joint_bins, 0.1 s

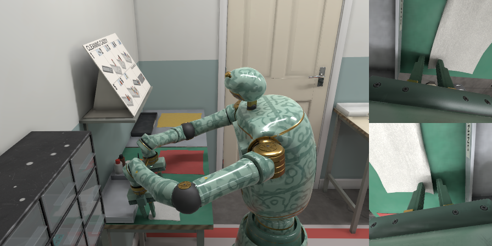R joints 82 8 -66 75 121 -137 22, 546 -30 16, -17 -1 -98, 98 1 -17, 26. L joints 99 35 -92 86 127 -108 -3, 555 186 16, -17 -1 -98, -98 0 17, 26. Torso joints 177. Base. Camera 362 1092 788, 4 -92 -39, -100 -4 -3

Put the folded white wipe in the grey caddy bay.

128 129 127 131 129 128 130 44 128 129 128 130 128 128 129 44 128 128 128 128
